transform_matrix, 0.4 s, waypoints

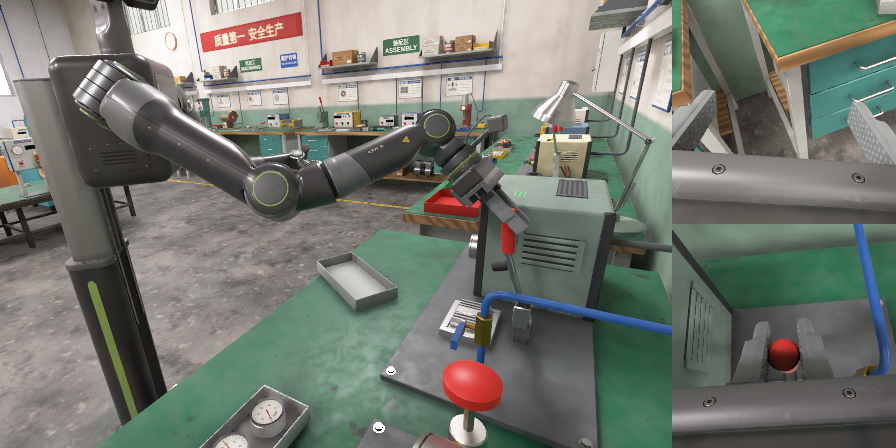R 745 -518 225, 51 -51 -69, -71 -71 0, 22. L 587 335 117, 45 -81 -37, -89 -40 -21, 110. Camera 337 -1002 445, 19 92 -34, 97 -22 -6
right matrix: 0.486 -0.708 0.513 0.745 -0.488 -0.707 -0.513 -0.518 0.725 -0.001 -0.689 0.225; gripper: 0.022
left matrix: -0.028 -0.893 0.449 0.587 -0.427 -0.395 -0.814 0.335 0.904 -0.215 -0.370 0.117; gripper: 0.110

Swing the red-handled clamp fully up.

right matrix: 0.473 -0.707 0.525 0.755 -0.472 -0.707 -0.526 -0.528 0.744 0.001 -0.669 0.226; gripper: 0.000
left matrix: -0.028 -0.893 0.449 0.587 -0.427 -0.396 -0.813 0.335 0.904 -0.215 -0.370 0.117
